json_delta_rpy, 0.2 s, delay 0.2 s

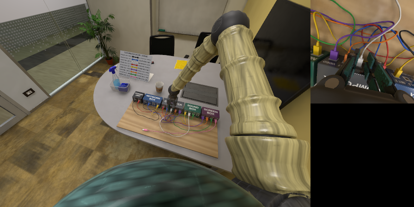R 736 -245 83, 1 0 -100, 44 90 0, 23. Camera 129 -13 886, 65 -10 -75, -15 -99 0

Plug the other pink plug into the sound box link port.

{"arm": {"position": {"x": -18.7, "y": 29.6, "z": 3.6}, "rotation": {"roll": 0.0, "pitch": -0.2, "yaw": 13.1}, "grip": 0.23}}
